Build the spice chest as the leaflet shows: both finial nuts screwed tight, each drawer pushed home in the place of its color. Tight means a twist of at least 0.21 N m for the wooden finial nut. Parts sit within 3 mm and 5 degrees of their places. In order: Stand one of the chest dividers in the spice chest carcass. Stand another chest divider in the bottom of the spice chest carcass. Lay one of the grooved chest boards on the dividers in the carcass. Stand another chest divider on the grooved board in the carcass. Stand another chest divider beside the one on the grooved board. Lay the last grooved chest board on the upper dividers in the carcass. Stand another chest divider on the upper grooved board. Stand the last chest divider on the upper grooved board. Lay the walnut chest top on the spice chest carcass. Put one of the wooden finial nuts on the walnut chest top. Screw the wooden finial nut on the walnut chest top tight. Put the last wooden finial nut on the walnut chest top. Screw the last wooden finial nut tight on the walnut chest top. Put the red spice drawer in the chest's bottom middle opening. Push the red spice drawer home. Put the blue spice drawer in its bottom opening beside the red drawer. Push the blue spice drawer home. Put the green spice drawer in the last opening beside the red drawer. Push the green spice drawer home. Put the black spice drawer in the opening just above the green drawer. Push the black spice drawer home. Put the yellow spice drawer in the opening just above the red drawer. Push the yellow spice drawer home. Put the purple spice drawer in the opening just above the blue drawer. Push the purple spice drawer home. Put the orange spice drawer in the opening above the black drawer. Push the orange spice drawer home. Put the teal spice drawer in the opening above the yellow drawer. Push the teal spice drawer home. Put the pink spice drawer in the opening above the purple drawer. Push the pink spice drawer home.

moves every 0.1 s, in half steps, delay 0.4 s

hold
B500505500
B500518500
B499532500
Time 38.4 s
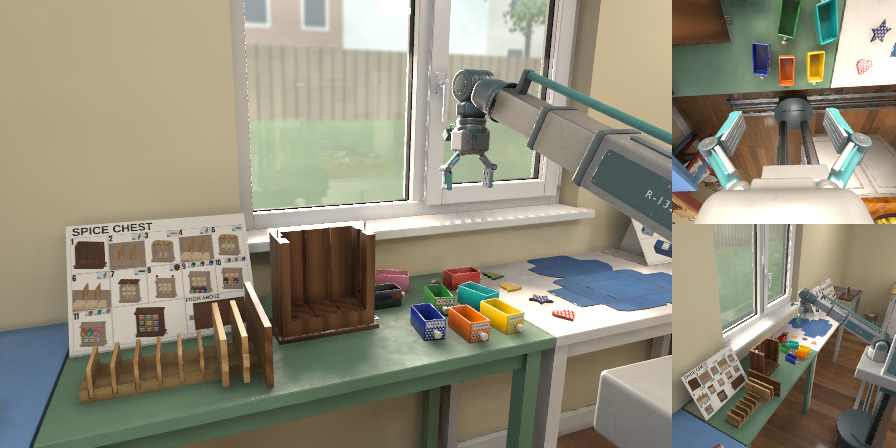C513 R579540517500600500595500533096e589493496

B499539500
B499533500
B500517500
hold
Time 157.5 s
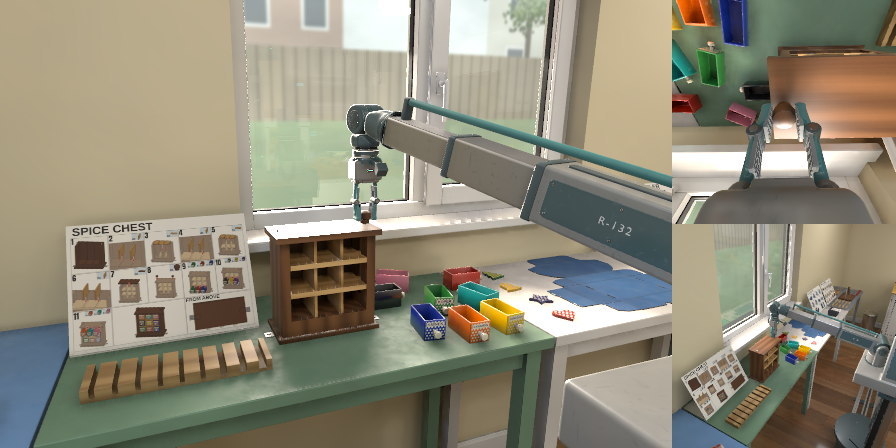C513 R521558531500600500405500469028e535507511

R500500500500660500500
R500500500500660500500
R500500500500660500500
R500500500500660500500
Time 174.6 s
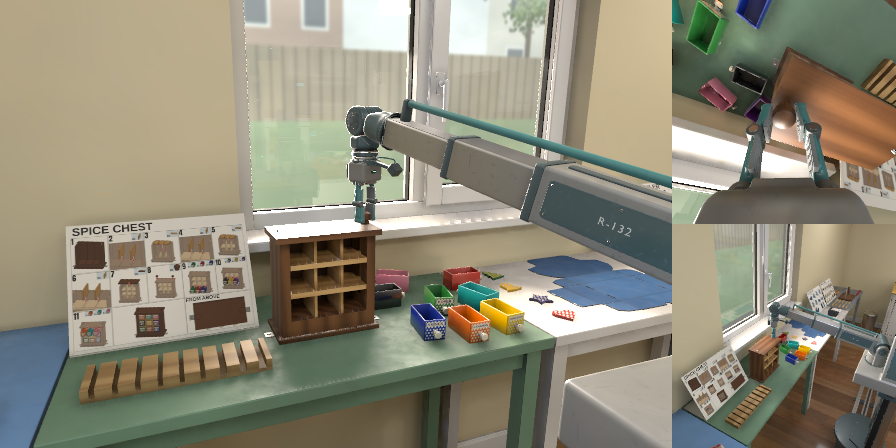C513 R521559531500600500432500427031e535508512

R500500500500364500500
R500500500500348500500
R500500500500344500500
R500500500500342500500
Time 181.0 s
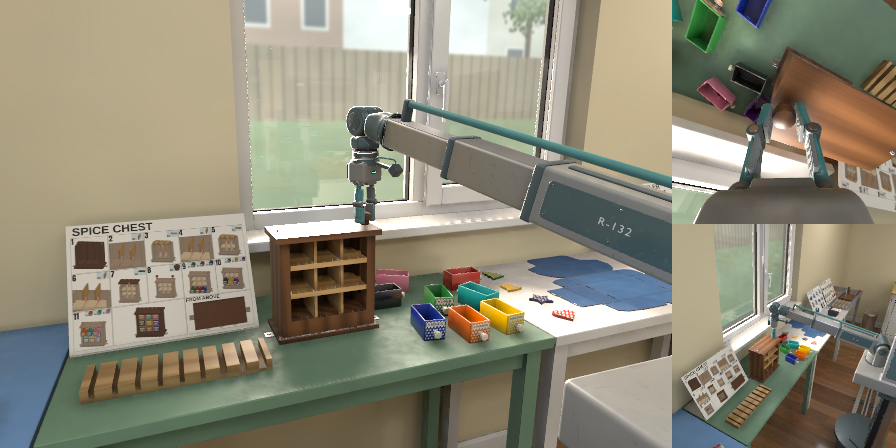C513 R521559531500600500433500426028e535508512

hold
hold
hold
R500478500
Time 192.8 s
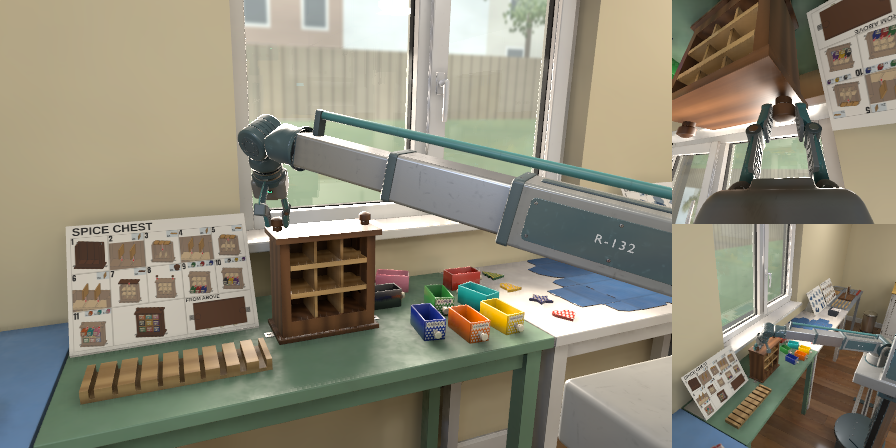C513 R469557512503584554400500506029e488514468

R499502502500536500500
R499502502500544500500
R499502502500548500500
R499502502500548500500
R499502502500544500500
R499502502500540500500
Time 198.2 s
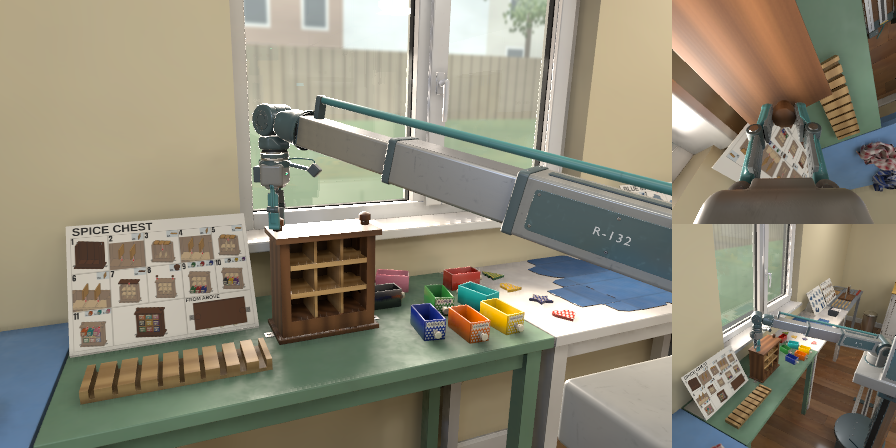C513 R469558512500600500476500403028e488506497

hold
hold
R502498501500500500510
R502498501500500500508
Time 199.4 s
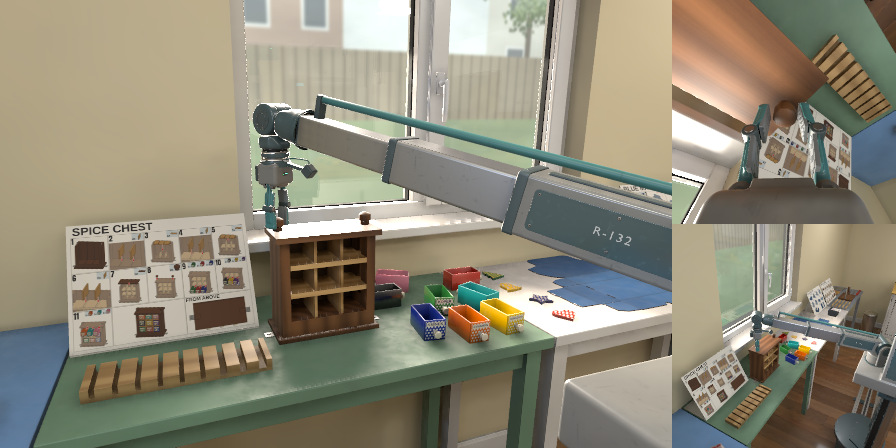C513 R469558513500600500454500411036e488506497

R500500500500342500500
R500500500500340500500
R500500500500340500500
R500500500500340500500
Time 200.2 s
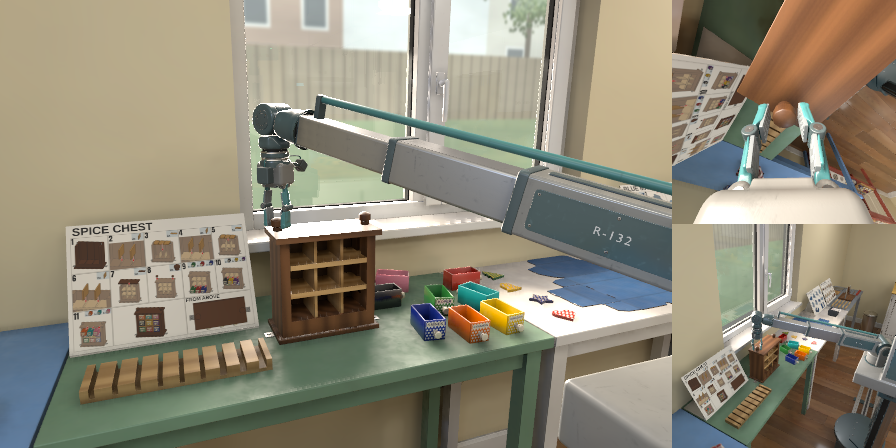C513 R469558513500600500591500458036e488506497

R500500500500340500500
R500500500500340500500
R500500500500340500500
R500500500500340500500
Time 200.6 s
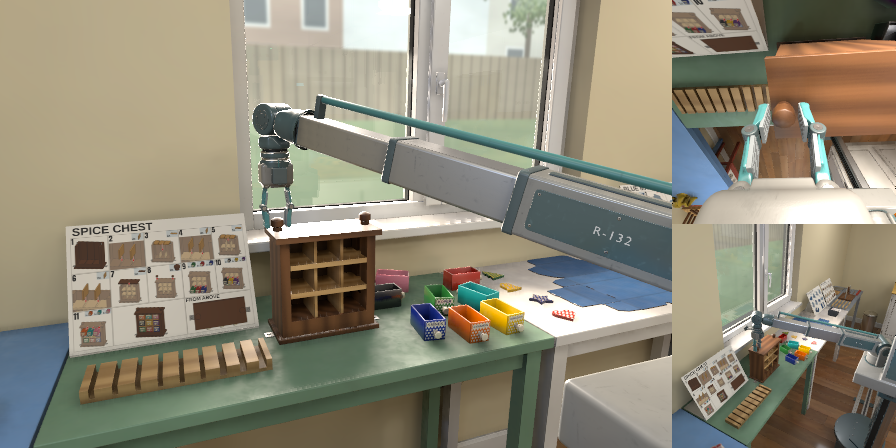C513 R469558513500600500590500544036e488506497

R500500500500340500500
R500500500500340500500
R500500500500340500500
R500500500500342500500
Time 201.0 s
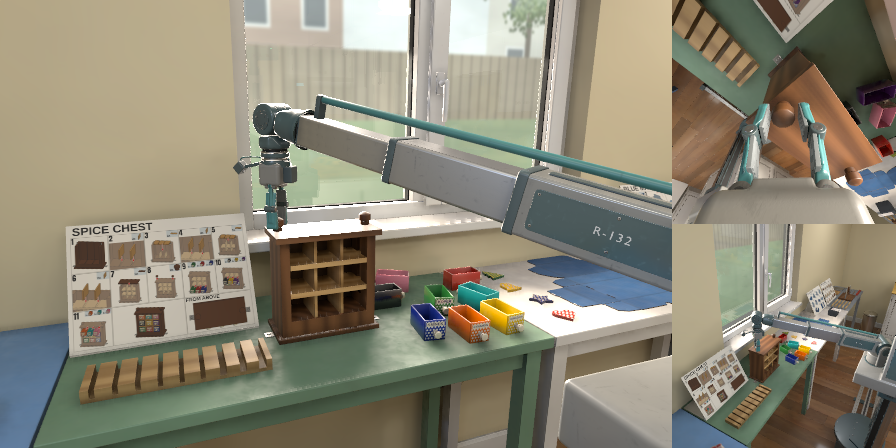C513 R469558513500600500522500597036e488506497

R500500500500342500500
R500500500500342500500
R500500500500340500500
R500500500500340500500
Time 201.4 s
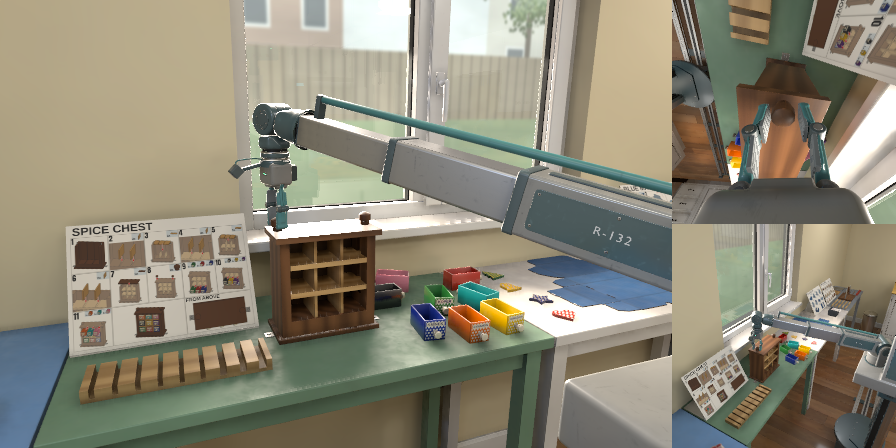C513 R469558513500600500438500578036e488506497

R500500500500346500482
R500500500500378500500
R500500500500418500500
R500500500500458500500
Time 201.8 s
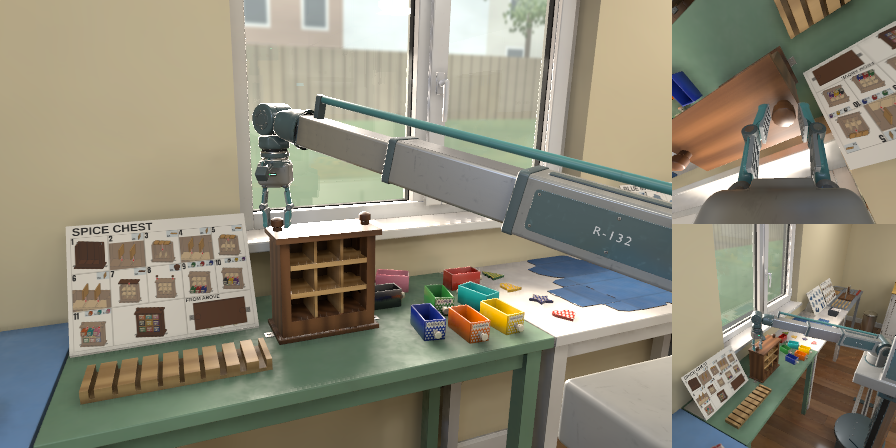C513 R469558513500600500400500501036e488506497

R500500500500490500500
R500500500500544500500
R500500500500596500500
R502500501500636500500
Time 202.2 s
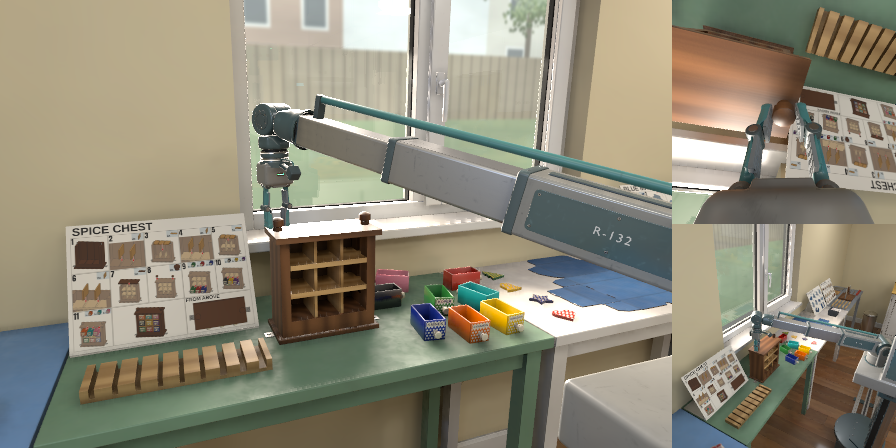C513 R469558513500600500420500440029e488506497

R500500500500652500500
R500500500500658500500
R500500500500658500500
R500500500500660500500
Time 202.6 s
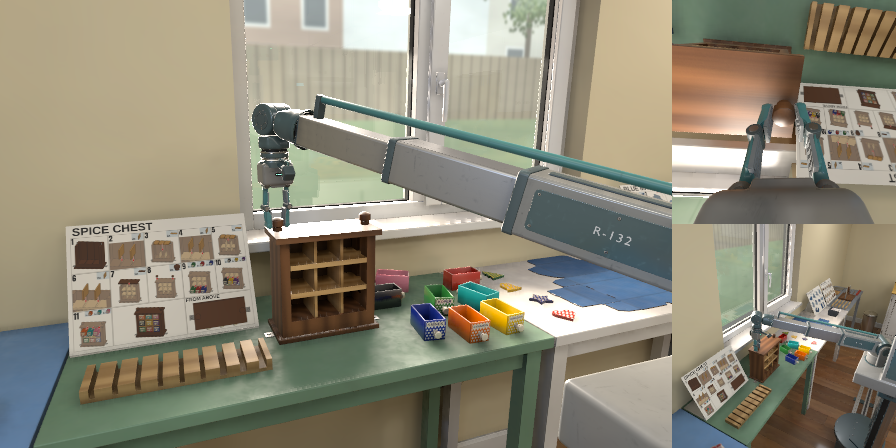C513 R469558513500600500407500463028e488506497

R500500500500660500500
R498500499500660500500
R497500501500660500500
R497502501500658500500
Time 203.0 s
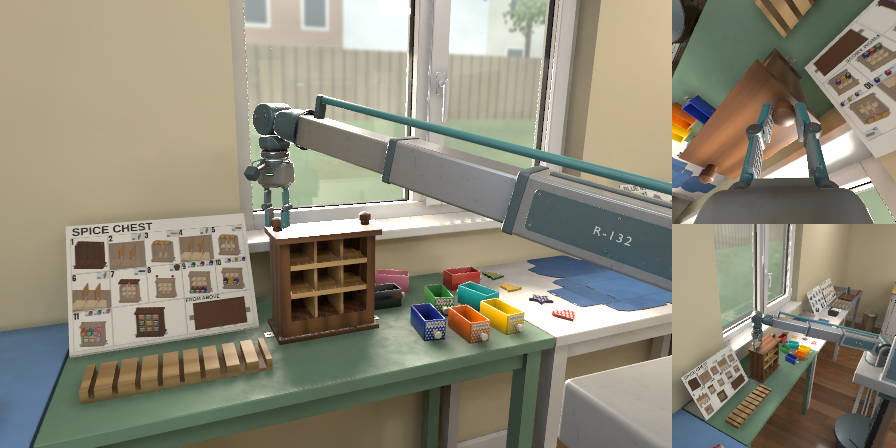C513 R469558513500600500412500548028e488506497

R497502501500660500500
R496502503500660500500
R496502503500660500500
R498502504500660500500
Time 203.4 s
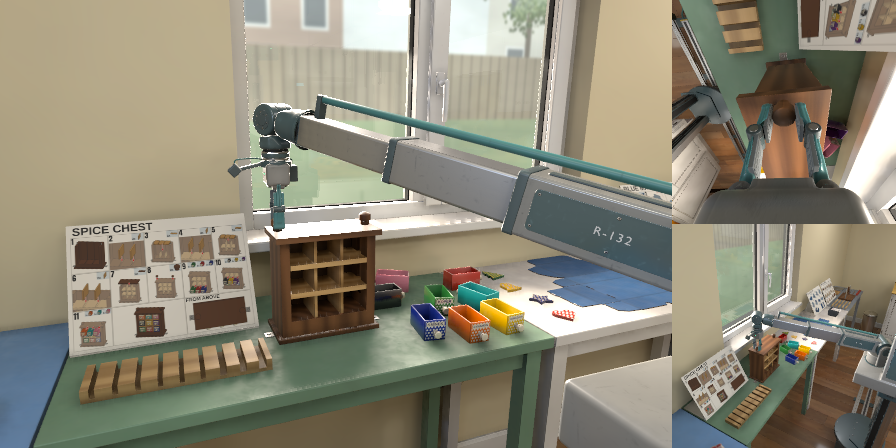C513 R469558512500600500482500598028e488506497

R498502504500660500500
R498502504500660500500
R498502504500660500500
R498502504500660500500
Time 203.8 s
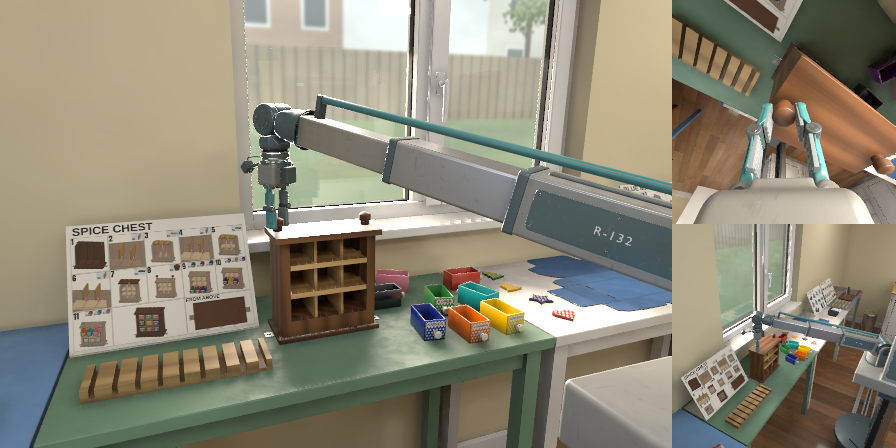C513 R469558512500600500565500576028e488506497

R500502504501660498500
R500502504501658498500
R500502504501658498500
R500502504501660498500
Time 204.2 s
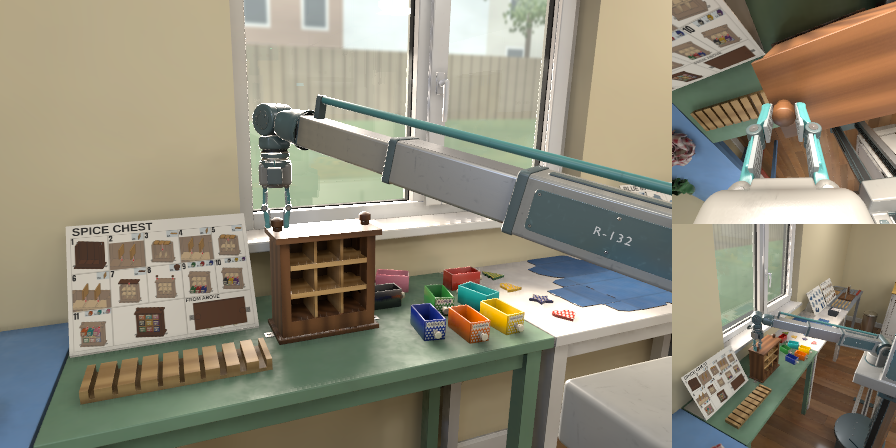C513 R469558512500600499600500497028e488506497

R501502503501660498500
R501502503500660500500
R503502504500654500500
R503502504500622500500
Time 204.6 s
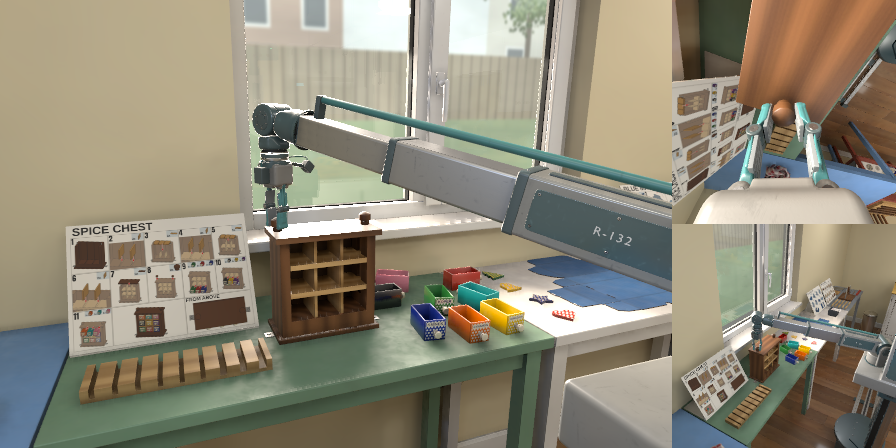C513 R469558512500600500561500420028e488506497

R502502501500582500500
R502502501500544500500
hold
hold
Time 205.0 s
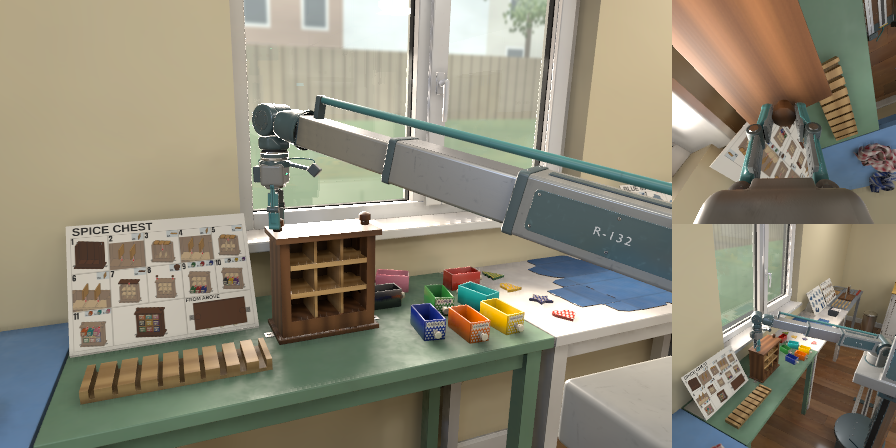C513 R469558512500600500477500403028e488506497

hold
hold
R502502501500500500510
R502502501500500500508
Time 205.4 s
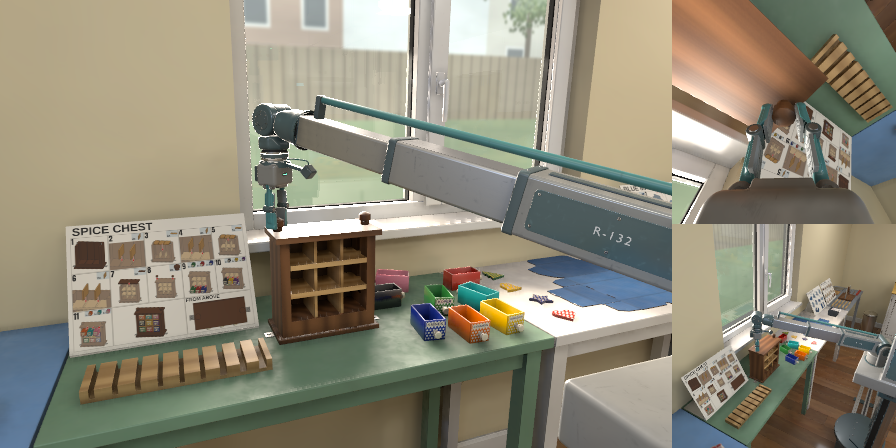C513 R469558512500600500452500412028e488506497

hold
hold
R500498500500490500500
R500498500500450500500
R500500500500402500500
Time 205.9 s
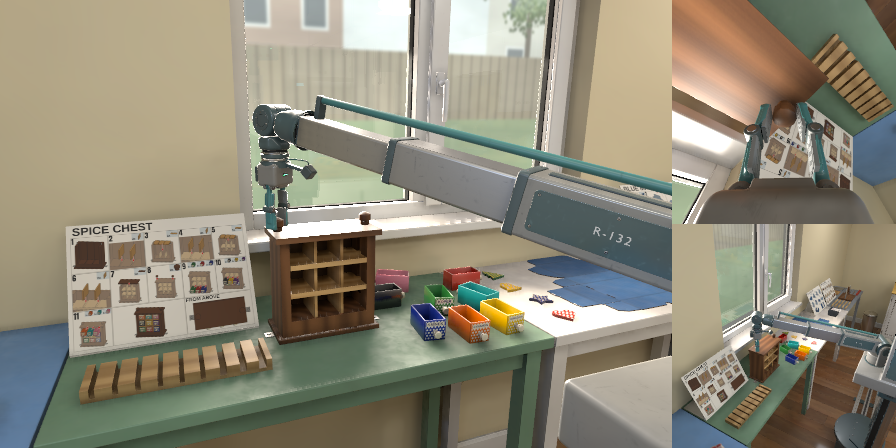C513 R469558513500600500452500412036e488506497

R500500500500364500500
R500500500500348500500
R500500500500342500500
R500500500500342500500
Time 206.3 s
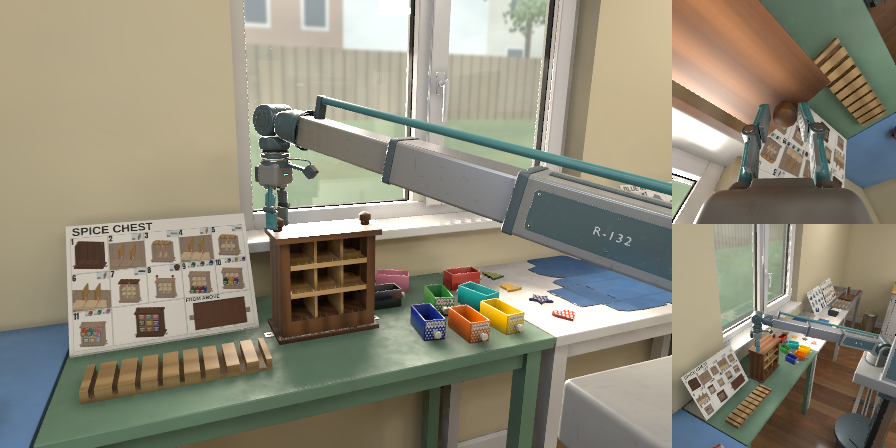C513 R469558513500600500464500407036e488506497

R500500500500340500500
R500500500500340500500
R500500500500340500500
R500500500500340500500
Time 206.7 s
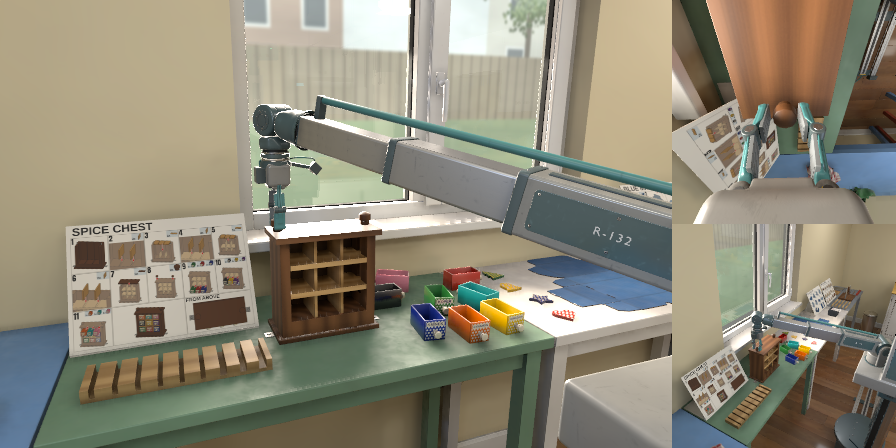C513 R469558513500600500545500411036e488506497

R500500500500342500500
R500500500500342500500
R500500500500340500500
R500500500500340500500
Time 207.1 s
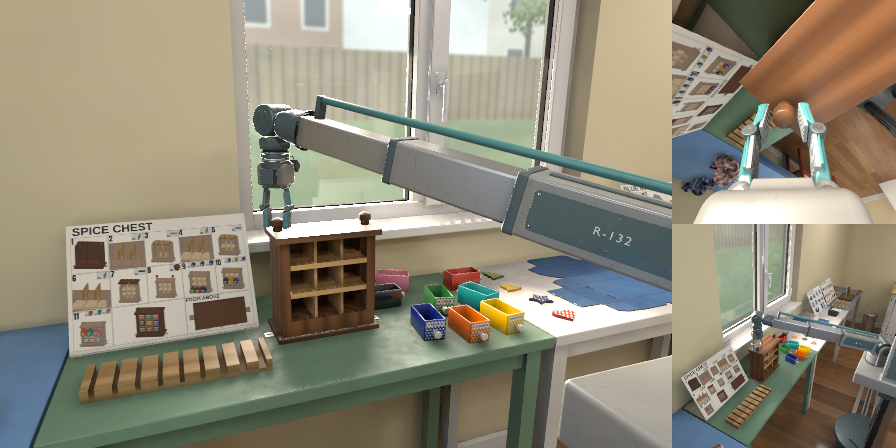C513 R469558513500600500598500479036e488506497

R500500500500340500500
R500500500500340500500
R500500500500340500500
R500500500500340500500
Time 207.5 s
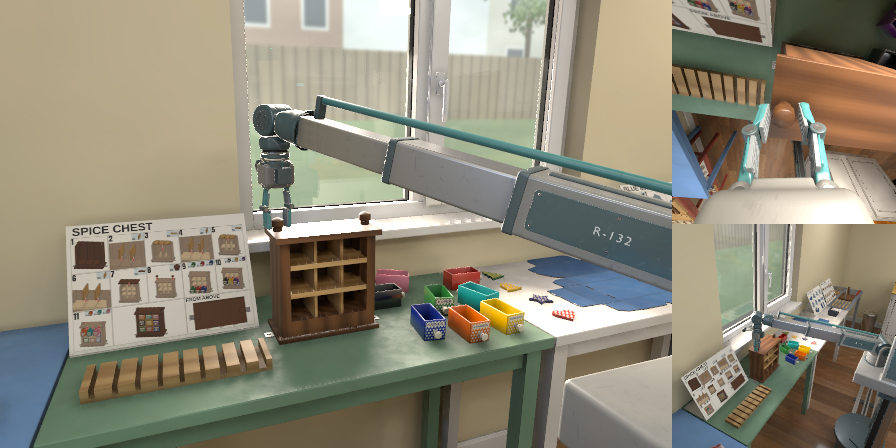C513 R469558513500600500578500563036e488506497

R500500500500342500500
R500500500500342500500
R500500500500342500500
R500500500500340500500
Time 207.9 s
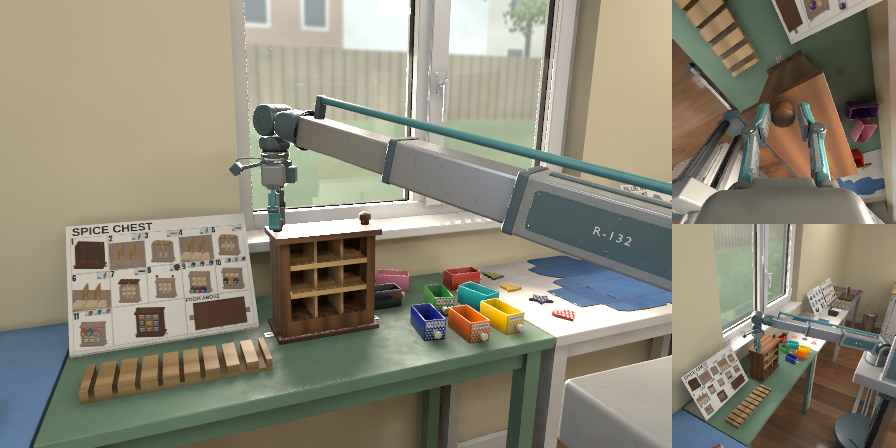C513 R469558513500600500500500600036e488506497

R500500500500340500500
R500500500500340500500
R500500500500340500500
R500500500499346502482
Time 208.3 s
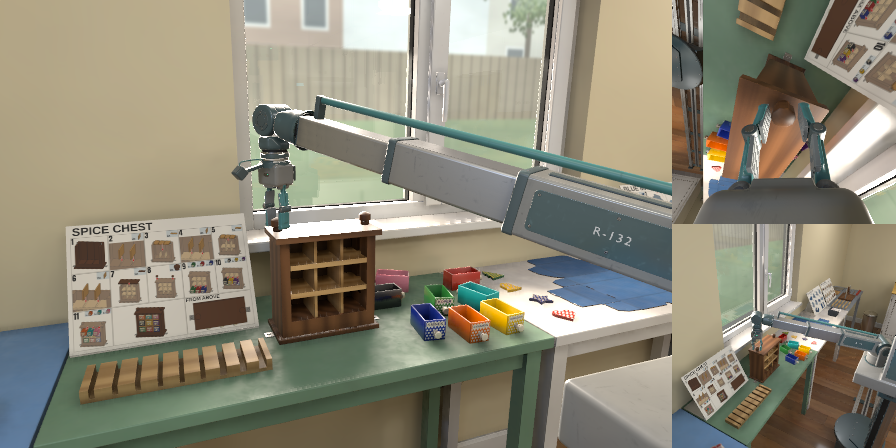C513 R469558513500600500422500563036e488506497

R500500500499380502500
R500500500500418500500
R500500500500458500500
R500500500500490500500
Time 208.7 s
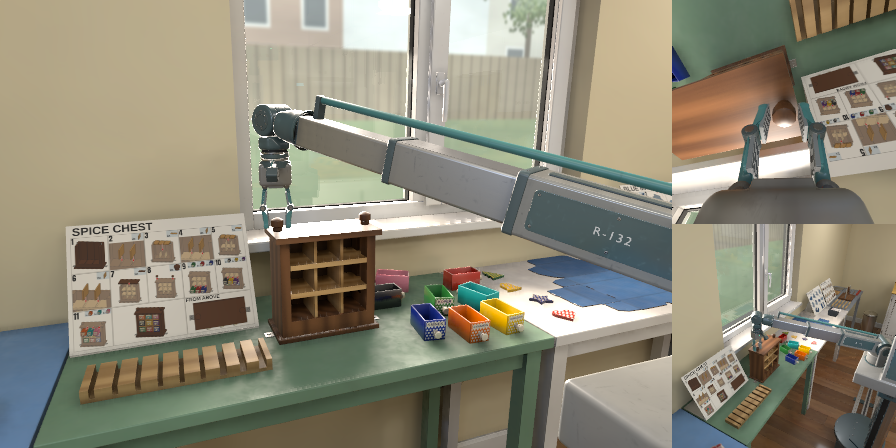C513 R469558513501600500402501479036e488506497

R500500500500544500500
R502500501500596500500
R502500501500634500500
R500500500500652500500
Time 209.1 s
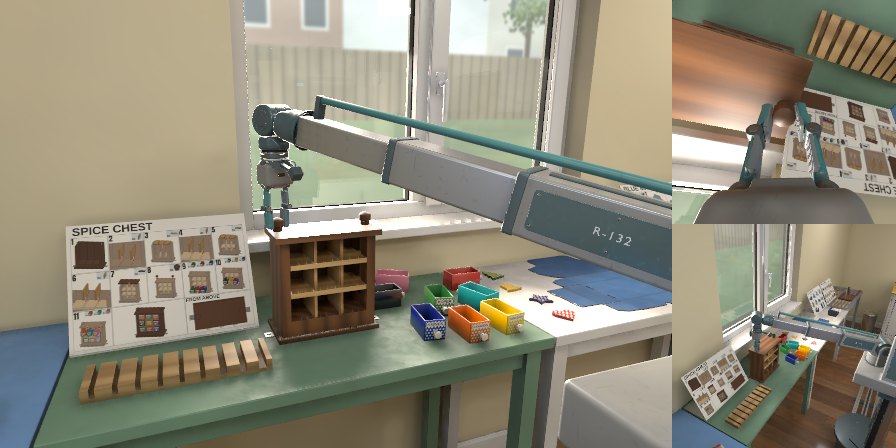C513 R469558513500600500422500438028e488506497

R500500500500658500500
R500500500500660500500
R500500500500660500500
R500500500500660500500
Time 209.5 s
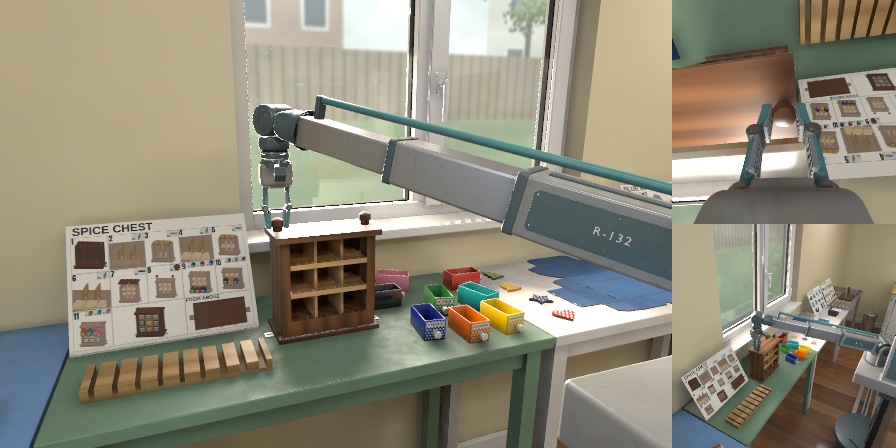C513 R469558513500600500401500483028e488506497

R497500501500660500500
R497500501500660500500
R497500501500658500500
R497500501500658500500
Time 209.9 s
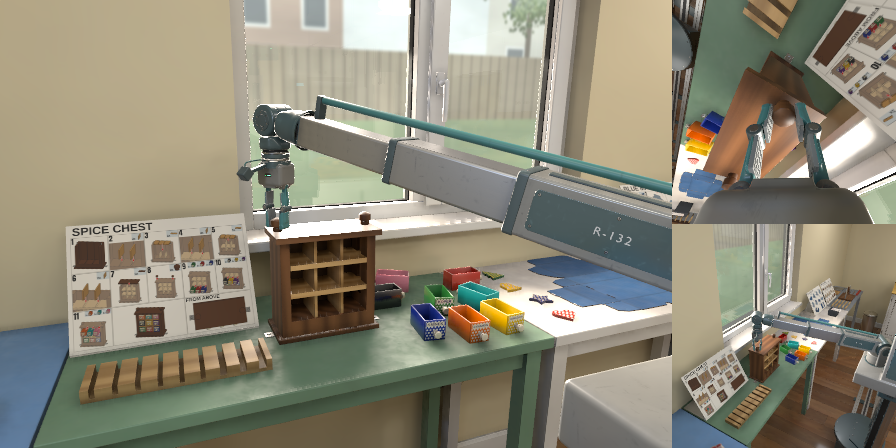C513 R469558513500600500425500566028e488506497

R496500503500660500500
R496500503500660500500
R498500504500660500500
R498500504500660500500
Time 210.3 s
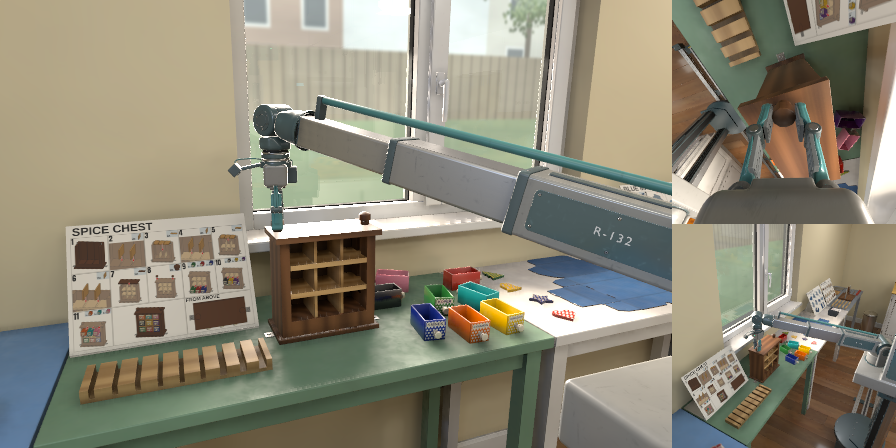C513 R469558512500600500504500600028e488507497

R498500504500660500500
R498500504500660500500
R498500504500660500500
R500500504500660500500
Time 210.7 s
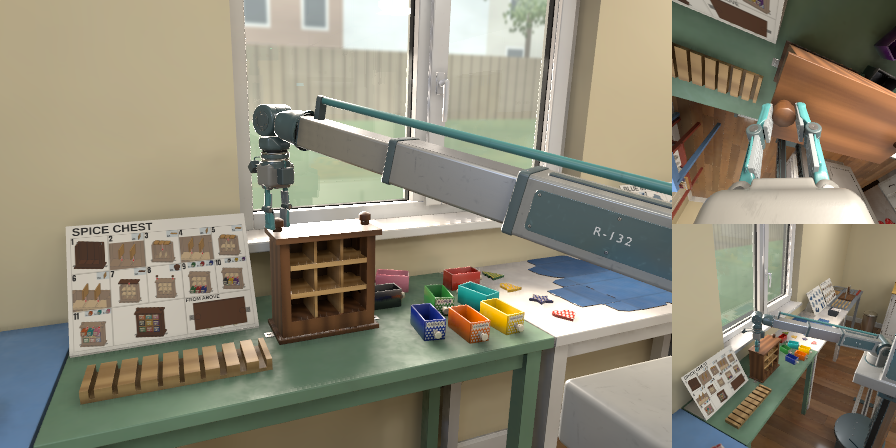C513 R469558512500600500580500560028e488507497

R500500504500660500500
R500500504500660500500
R500500504501660498500
R501500503501660498500
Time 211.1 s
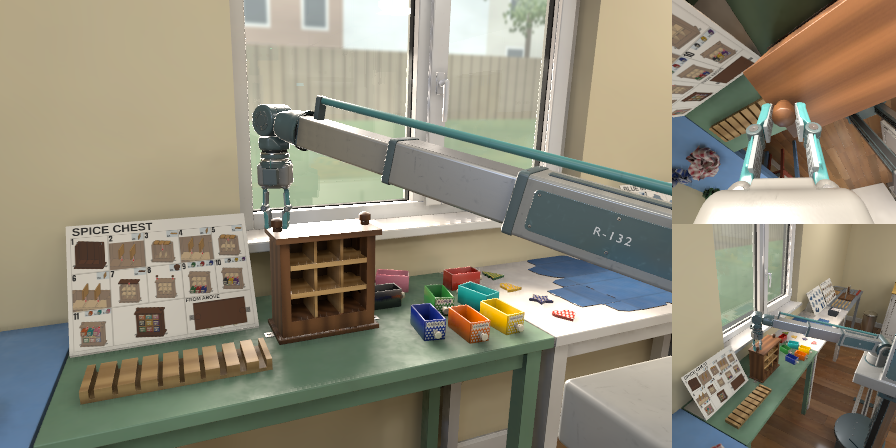C513 R469558512500600500597500475028e488507497

R501502503501660498500
R503502504500652500500
R503500504500620500500
R502500501500582500500
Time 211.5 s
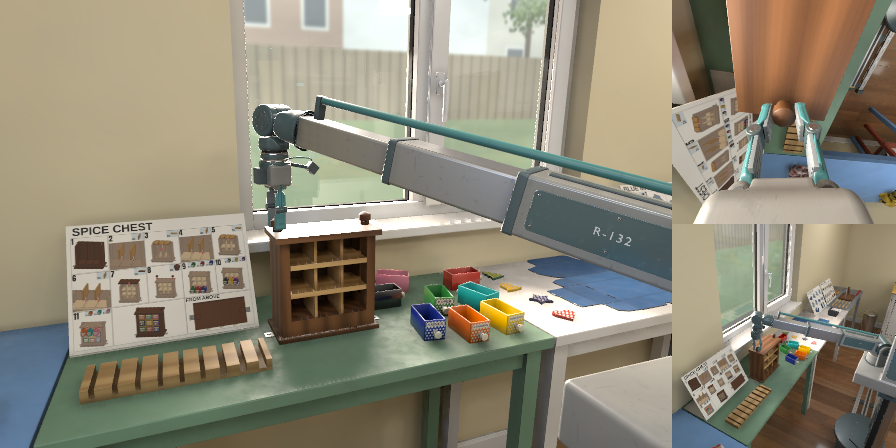C513 R469558512500600500541500409028e488507497

R502500501500544500500
hold
hold
hold
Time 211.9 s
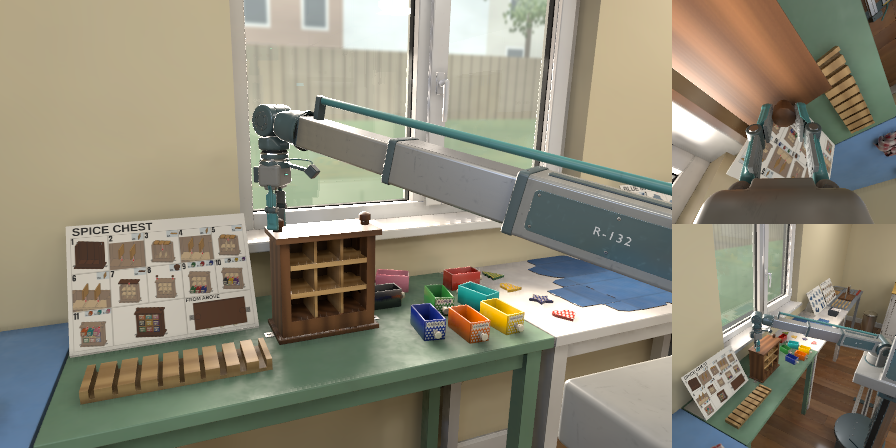C513 R469558512500600500464500407028e488507497

hold
R502500501500500500510
R502500501500500500508
hold
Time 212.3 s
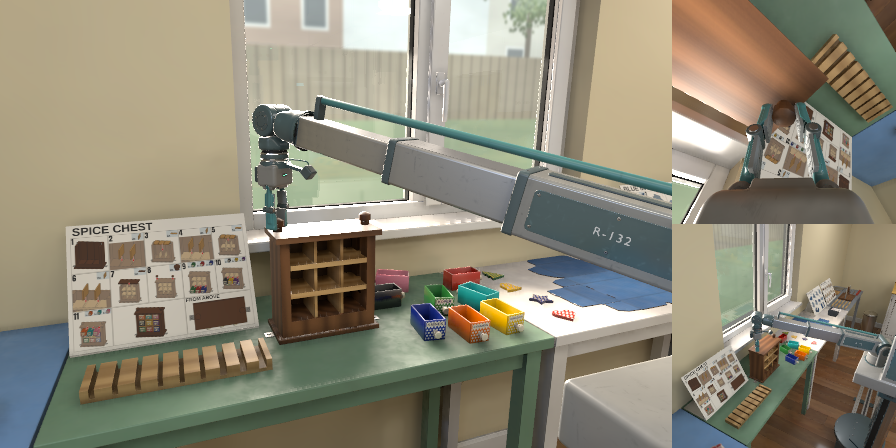C513 R469558512500600500452500412028e488507497

hold
R500500500500492500500
R500500500500450500500
R500500500500402500500
R500500500500364500500
R500500500500348500500
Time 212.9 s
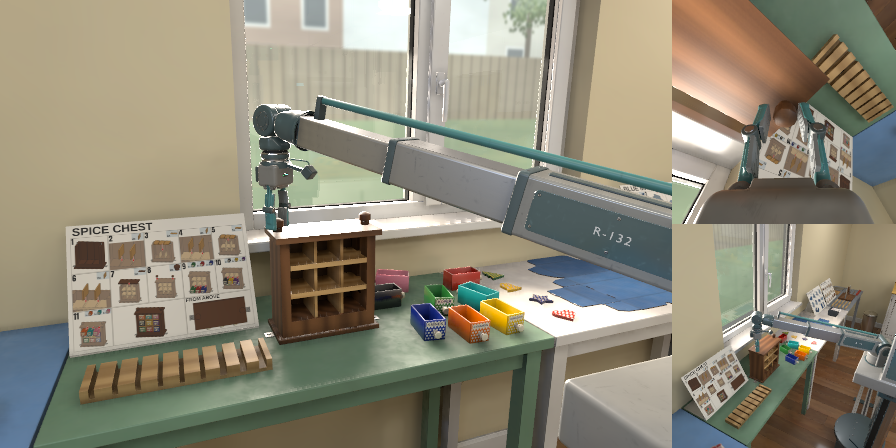C513 R469558513500600500452500412036e488507497

R500500500500342500500
R500500500500342500500
R500500500500340500500
R500500500500340500500
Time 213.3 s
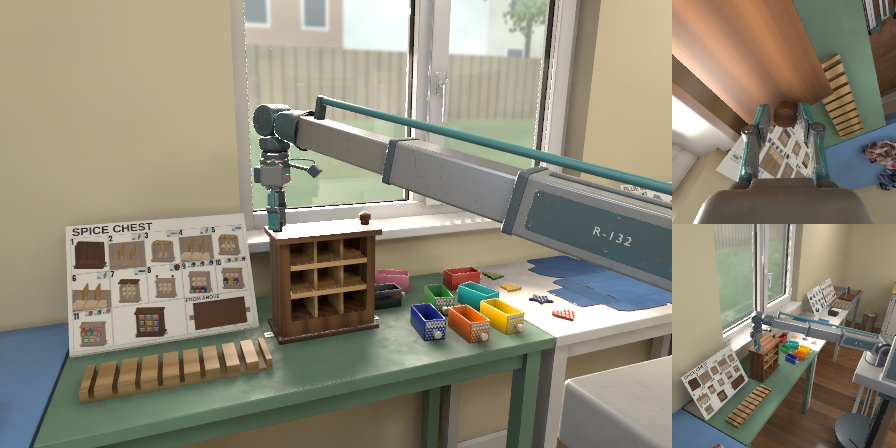C513 R469558513500600500491500400036e488507497

R500500500500340500500
R500500500500342500500
R500500500500342500500
R500500500500340500500
